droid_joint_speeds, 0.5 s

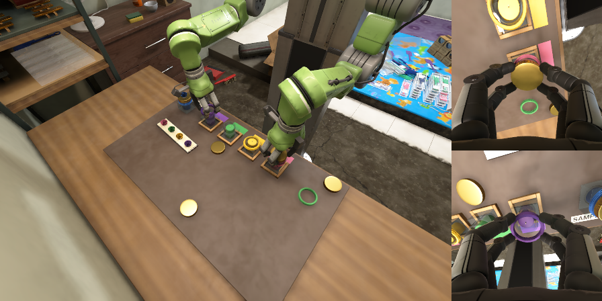R joints -5 -48 75 68 141 125 -114, 339 -153 95, -11 8 -99, -24 -97 -5, 33, tips 19 -23 146, 18 26 146, -18 30 147, -18 -27 146. L joints -6 -13 9 115 115 159 100, 339 153 96, -11 -6 -99, -95 30 8, 35, tips 19 26 146, 18 -25 146, -18 -24 146, -18 25 146. Torso joints 796. Base. Camera 697 276 606, -42 -40 -81, -66 75 -3

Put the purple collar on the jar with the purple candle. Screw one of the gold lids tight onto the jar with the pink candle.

[-0.11, -0.08, -0.08, 0.16, 0.01, -0.16, 0.19, 0.85, 0.000, 0.000, 0.000, 0.000, 0.000, 0.000, 0.000, 0.000, 0.000, 0.000, 0.000, 0.000, -0.09, -0.04, -0.16, 0.16, 0.24, -0.37, 0.37, 0.84, 0.000, 0.000, 0.000, 0.000, 0.000, 0.000, 0.000, 0.000, 0.000, 0.000, 0.000, 0.000, 0.000, 0.000, 0.000, 0.000]
